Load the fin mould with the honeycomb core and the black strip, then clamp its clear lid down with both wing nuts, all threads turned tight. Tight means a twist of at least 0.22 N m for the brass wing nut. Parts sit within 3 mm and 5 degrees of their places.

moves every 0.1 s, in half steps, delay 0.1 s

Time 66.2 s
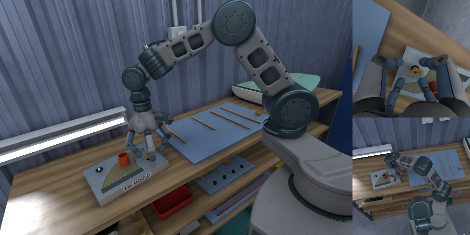C526 R469595387500600499404500472060t500460657i540500657m500540657r461500658e534502378

R560498524
R554500489
R542502462
R512500445m500496500e512498482
R480500445m500497500
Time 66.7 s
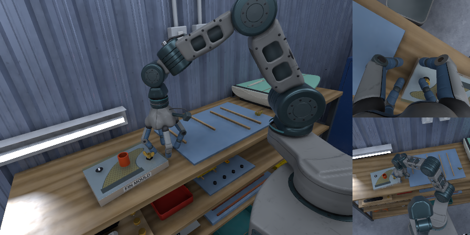C526 R482595387500600499404499472061t500460657i540500657m500540657r461500658e546498379

R453502469m500499500
R441502499m500502500
R454502534m500504501
R481502556m500506501
R517500555m500506501
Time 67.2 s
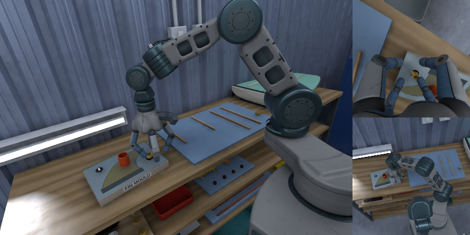C526 R471595385500600499404500471057t500460657i540500657m500537657r461500658e537501377

R547500540m500503500
R557500504502500501500
R550500471m500497500
R522500448m500494499
R489500441m500494499
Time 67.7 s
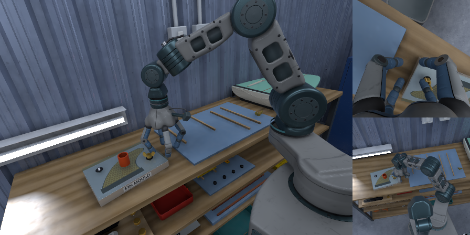C526 R482595387499600500404499472062t500460657i540500657m500542658r461500658e546498378

R457502458m500496499
R441502488
R450502525m500503501
R472502551m500506502
R507500557m500506502
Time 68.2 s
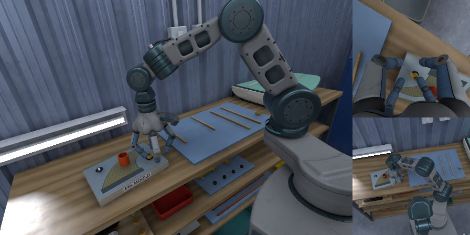C526 R471596386500600500404500471058t500460657i540500657m500538657r461500658e537501378

R538500546m500504501
R557500513
R556500478m500497500
R531500453m500495499
R499500440m500494499
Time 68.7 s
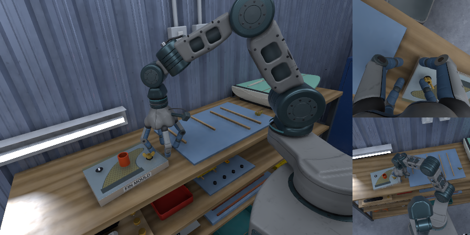C526 R482596387499600500404499472062t500460657i540500657m500542658r461500658e546498378

R464500453m500496499e469510485
R443500480e453520494
R445502517m500503501e452524508
R463502546e467520518
R498502556m500506502e499510522
